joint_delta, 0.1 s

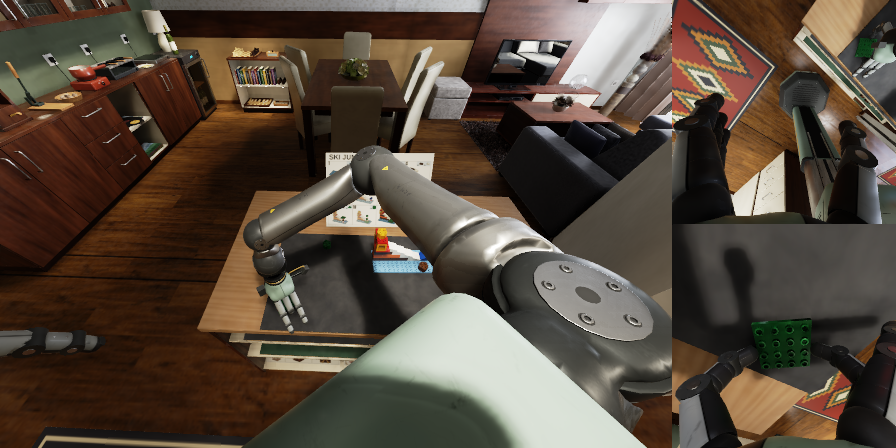R joints 82 18 -113 95 -65 -9 -15, 466 -66 23, -1 1 -100, -100 -2 1, 57, tips 0 -38 136, 23 102 129, 0 37 137, -23 101 130. L joints -10 134 41 137 -66 45 -102, 351 251 417, 0 -1 -100, 0 -100 1, 126, tips 0 76 145, 23 -74 147, 0 -74 147, -23 -74 147. Torso joints 818. Base. Head -33 48. Camera 121 -41 723, 56 -36 -74, -54 -84 0

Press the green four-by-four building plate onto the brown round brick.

R493498497493508495495495t500504495i500500501m500497496r500501499 B500500500 E500500
